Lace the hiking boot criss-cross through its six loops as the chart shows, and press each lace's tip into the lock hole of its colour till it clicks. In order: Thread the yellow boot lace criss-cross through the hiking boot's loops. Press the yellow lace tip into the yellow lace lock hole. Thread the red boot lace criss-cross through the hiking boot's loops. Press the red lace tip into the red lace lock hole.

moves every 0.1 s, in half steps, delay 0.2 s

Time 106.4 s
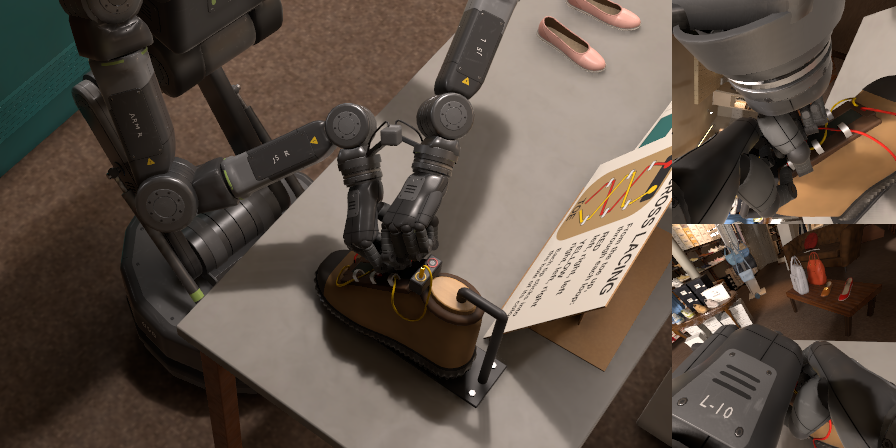C556 R538858470570560462446510417000t517538607i519552609m506545563r490543556l478542551e447857499 L541853466526579444574521564006t517468606i518438608m506457574r490460566l479461559e573785572

Lt500497500i500504500
Lt500495500i500505500
Li500505500
Li501506500
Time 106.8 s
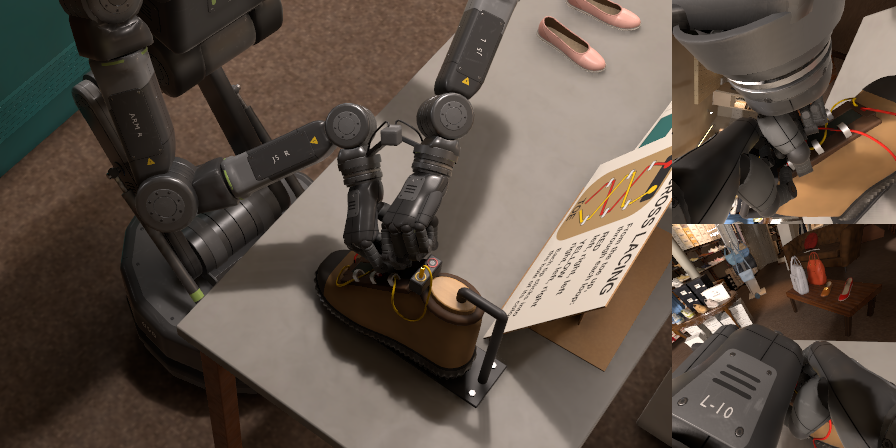C556 R538858470570560462446510417000t517538607i519552609m506545563r490543556l478542551e447857499 L541853466526579444574521564002t517465606i518441608m506457574r490460566l479461559e573785572

Li501506500
Lt500504500i501505499
Lt500500499i500502498
Lt501493496i501506495m500500498r500500498l500500498
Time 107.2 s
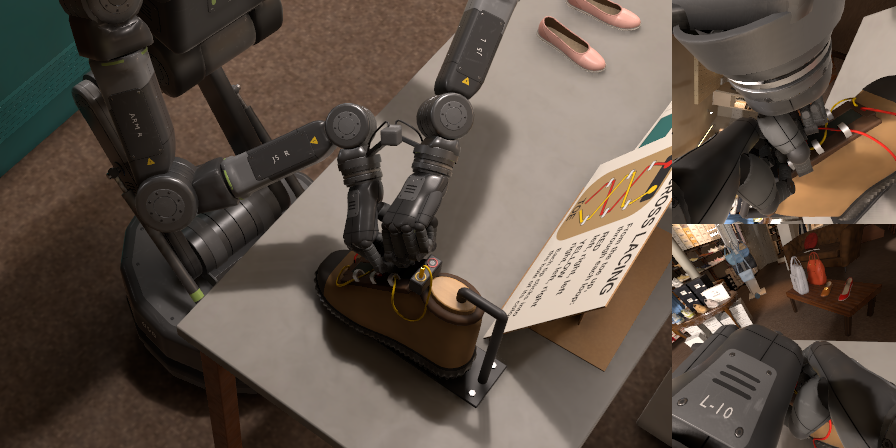C556 R538858470570560462446510417000t517537607i519552609m506545563r490543556l478542551e447857499 L541853466526579444574521564000t517464606i519447608m506457574r490460566l479461559e573785572

Rt501506497i502494496 Lt502488494i502510494m501500497r500500497l501500497
Rt501503498i501498497m500499503r500499502l500499501 Lt501489494i502510494m500500497r500500497
Rt500498499i499505498m500499506r500499504l501499503 Lt501492496i502507496m500500497r500500497l501499497
Rt500494501i499508499m500498508r500498509l501498507 Lm500500497r500500497
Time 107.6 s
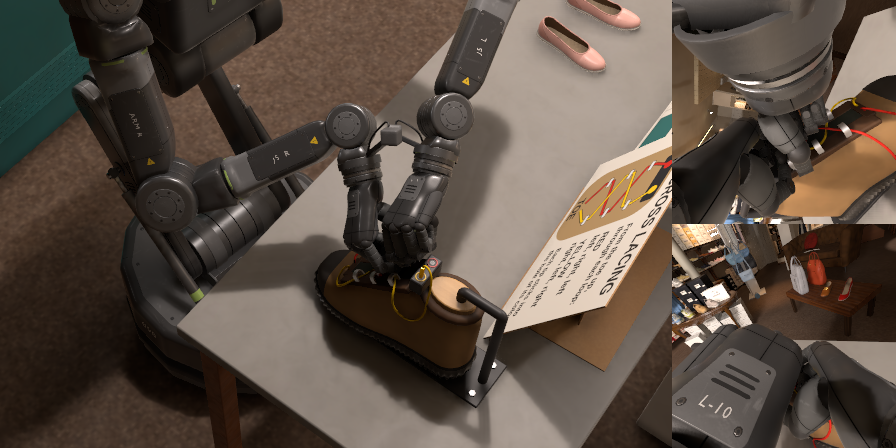C556 R538858470570560462446510417000t518538607i520553609m506545563r490543556l478541551e447857499 L541853466526579444574521564000t518463606i519448607m506457571r490460563l479461557e573784572

R498496500i499509500m500500505r500499505l501499505 Li500508495m500500497r500500497l500500498
Rt500497500i499505501m500501505 Lt501492496i498508495m500500497r500500497l500500498
Rt500499499i499502500m500501505r500500502l500500502 Lt501492496m500500497l500500498
Rt500500499 Lt502490496i500509495m500500497r500499498l500499498
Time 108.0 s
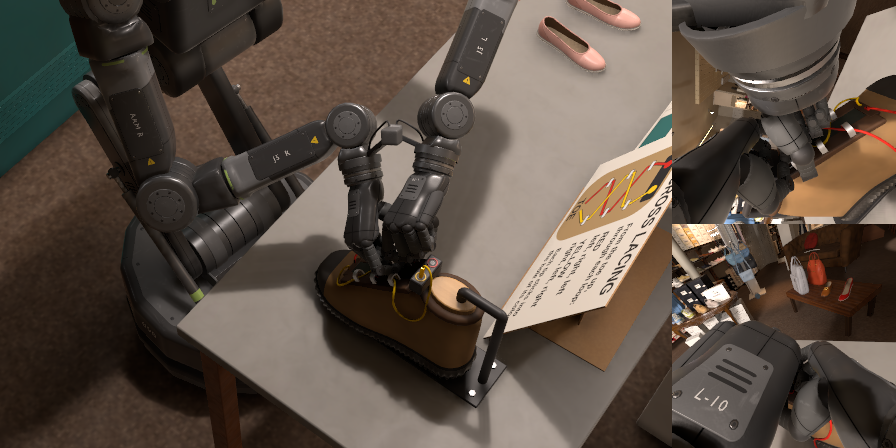C556 R538858470570560461446510417006t518532607i518562608m506544571r490541563l479540557e447857499 L541853466526579444573521565000t517460604i522451606m506457567r490460559l479460554e573784572

R498498500500500498500m500500504r500500502 L500496500499500496500m500499498
R491492504494500491500r500499501l500500501 L502488498493494487500m500499498r500499499l500499499
R484488509488500482500 L505478495487488476500t502489494m500499499r499499499l500499499
R478484513483500477500m500500499e461510498 L505474497483484465500t502491496i502507495m500499498r499499498l500499498
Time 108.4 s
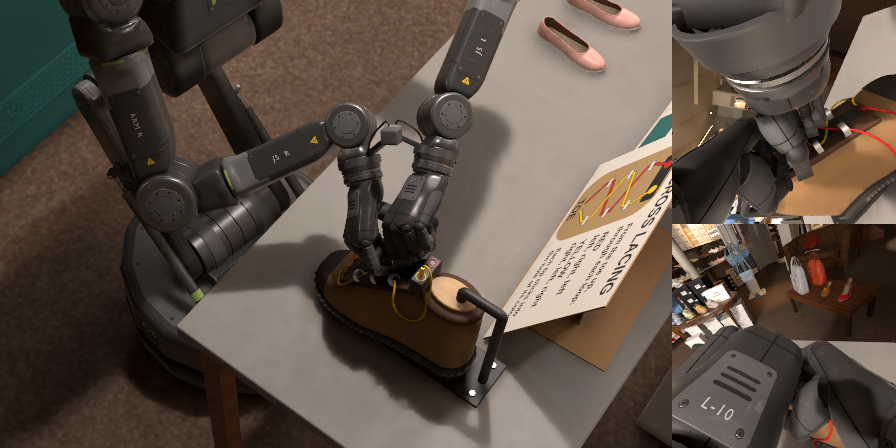C556 R537857470571558461446510417006t518532606i518562608m506544576r490541565l478539559e446857499 L542853466529577444573519565000t517460605i519450607m506456564r491459557l479459552e573785573

R480482512480498471500e454508495 L502472500482484461500t502497499i501502498m500499497r500499497
R476480505481488467500m500500498 L500472500485486466500t501500500i500500499m500499499r500499499
R475482499487478466500 L498474500489490478500m500501503r500499502l500501502
R478486492496472470500 L496480501499498494500m500501505r500500503l501501503
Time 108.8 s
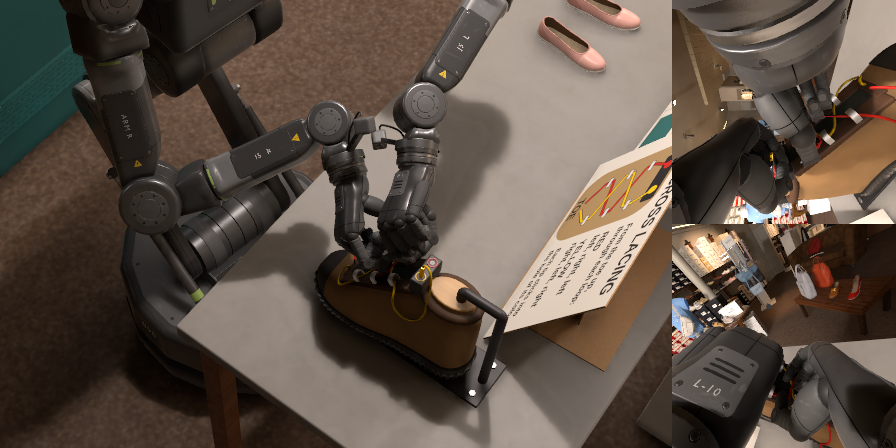C556 R534854471582539457450510414006t518532606i518562608m506544575r490540566l478539559e436859498 L543847465552561440570510571000t517460605i520449608m506455561r490458555l478458550e574793574

R485490489501468475500e419490482 L495484503504502507500i501501499m500501504r500500503l501501503
R489492486504468481500e423492491 L497482505507506515500m500500503r500501503l501501502
R489494488503470483500e432494498 L497486507507506515500m500500502l500501502
R493494493502480489500e457496501 L499488504504504509500
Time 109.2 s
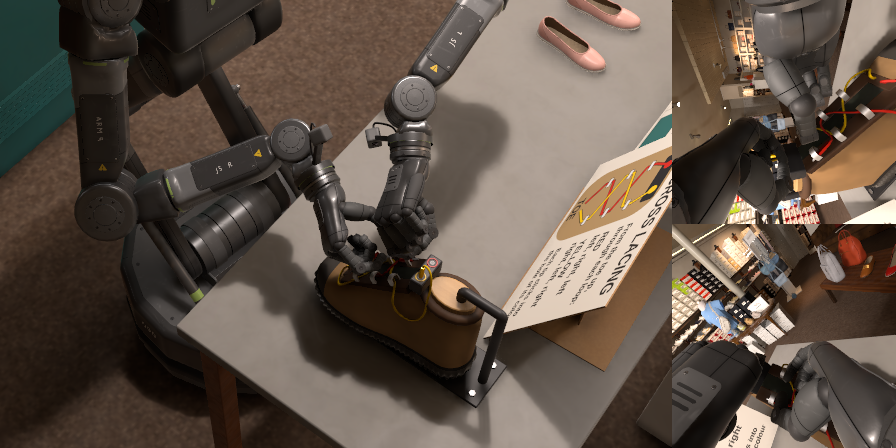C556 R531851470594523475471516406006t518532606i518562608m506544574r490540566l478539559e420858495 L542844465551563441570510571000t517460605i520449607m506456566r490458559l479460553e574790574

R496496499e482498500 Lm500500501l500500501
Re498500500 L498496502500500502500
hold
hold
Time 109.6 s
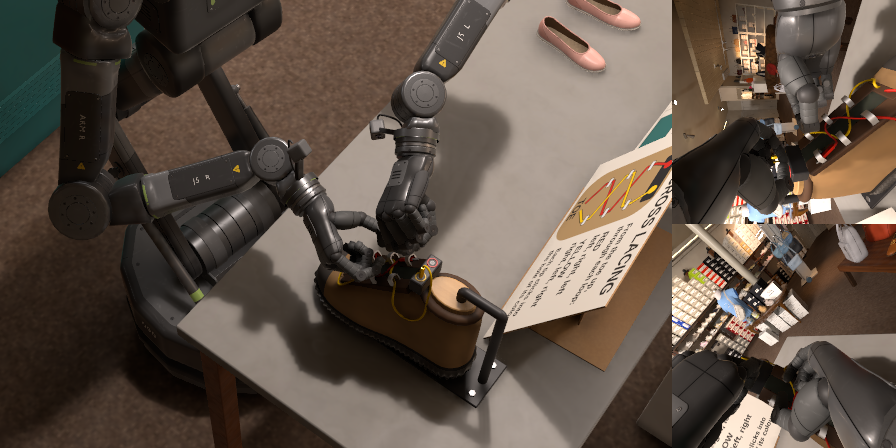C556 R530851469597519483480519404006t518532606i518562608m506544574r490540566l478539559e414857495 L542843466547566441570512570000t517460605i520449607m506456568r490459560l478460555e574787574

R503500505498506509500 L501498506504502509500t501500500i500500499m500500501r500500501
R508504509497514525500 L504496511509504525500t500504500i499495500m500501503r500500502l501500502
R511506514495520538500 L507494515513504536500t501508502i499490501m500500505l500500503
R513508516495520544500e578504504 L508492517514506540500t500507501i498490501m500500505r500500502l500500503
R513510516495520544500e583500506 L508494517514506540500r500500502
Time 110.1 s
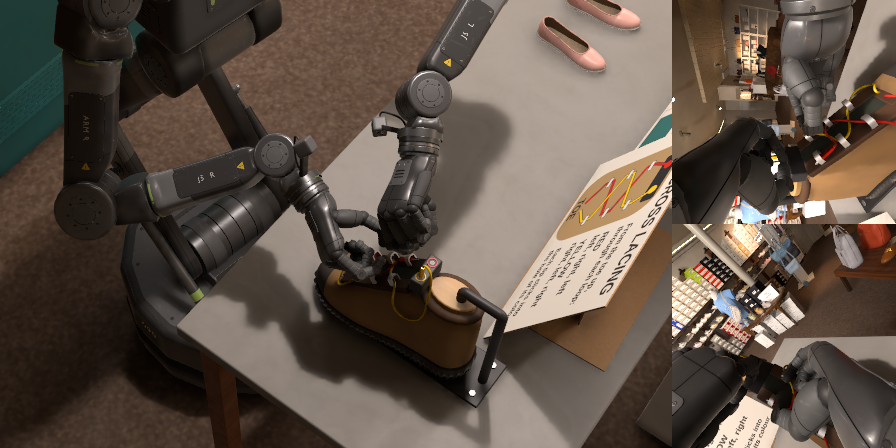C556 R531852469593528477473515405006t518532606i518562608m506544574r490540566l478539559e422859496 L542843467539573443570516569000t517463605i520446607m506457570r490459562l479460556e575783576

R513508512495522544500e585496507 L505494515514506540500i499498500r500500502
R513508512495522544500e586494511 L505494513514506540500r500500502l500500501
R513508512497522544500e584490513 L507490513514506540500e455430470
R508506511497516533500e564490512 L507492513512504530500r500501501e472464481
